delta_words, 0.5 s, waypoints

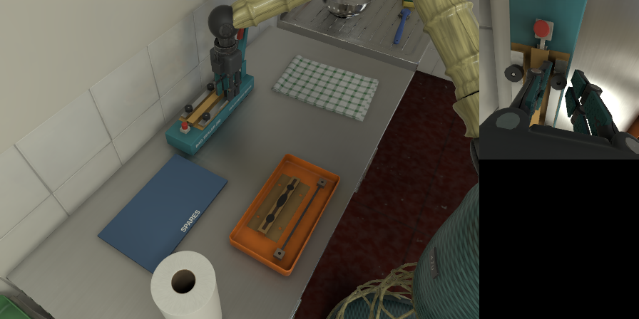R -43 739 869, 1 100 0, 80 -1 -60, 34. Base. Camera 832, -1 78 62, 100 1 0

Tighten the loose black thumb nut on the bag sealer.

R right 0 cw 18 close 19 B500500500
